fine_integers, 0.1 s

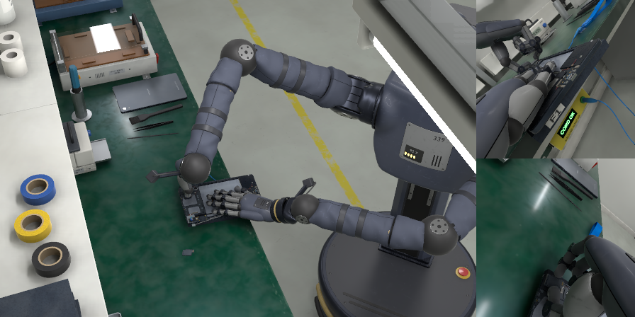R 424 -539 814, -2 -3 -100, -78 -63 4, 6, tips 18 32 106, 18 61 108, 7 45 63, -10 42 56, -22 42 51. L 408 -379 760, 3 -40 -92, -4 92 -40, 30, tips 55 -104 74, 27 -144 97, 4 -154 102, -18 -145 97, -40 -123 85. Camera 1495 156 2207, -63 -32 -71, -44 90 -1
42404,-53924,81389,28039,-13406,-170,593,1759,3207,10627,1829,6071,10807,652,4528,6274,-1011,4225,5623,-2181,4160,5147,40768,-37897,76019,-672,30573,-6391,3004,5541,-10366,7409,2651,-14391,9680,411,-15350,10175,-1789,-14538,9686,-4005,-12318,8481

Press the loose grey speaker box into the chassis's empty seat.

42756,-54025,81466,28155,-13309,-264,0,1825,3500,10456,1914,5522,10560,654,4453,6238,-1058,4178,5670,-2129,4116,5180,40919,-37677,74649,-734,30834,-5392,1488,5512,-10426,7415,2651,-13791,10280,435,-13207,12015,-1689,-14438,9786,-3979,-12231,8539
